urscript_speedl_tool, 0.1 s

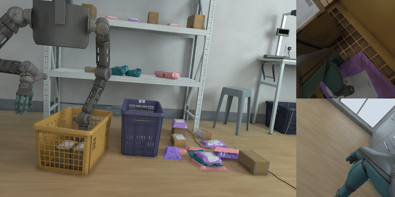R -594 329 1137, 0 100 0, 22 0 -98, 96, tips 15 -12 123, 21 106 124, 4 106 125, -13 107 122. L -423 682 1552, 5 80 59, 15 -59 79, 54, tips 15 -12 124, 20 -83 124, 5 -80 125, -11 -83 120. Base. Camera 737, 2 19 98, 100 -9 0

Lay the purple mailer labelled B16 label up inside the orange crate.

speedl(in_tool([0.000, 0.000, 0.000, 0.00, 0.00, 0.00]), a=5) # right
rq_move(0) # right
set_thumb([0.000, 0.000, 0.000]) # right
set_index([0.000, 0.000, 0.000]) # right
set_middle([0.000, 0.000, 0.000]) # right
set_ring([0.000, 0.000, 0.000]) # right
speedl(in_tool([-0.002, -0.034, -0.020, 0.57, -0.02, -0.22]), a=5) # left
rq_move(128) # left
set_thumb([0.000, 0.000, 0.000]) # left
set_index([0.000, 0.000, 0.000]) # left
set_middle([0.000, 0.000, 0.000]) # left
set_ring([-0.001, 0.010, 0.008]) # left
set_base([0.000, 0.000, 0.00])
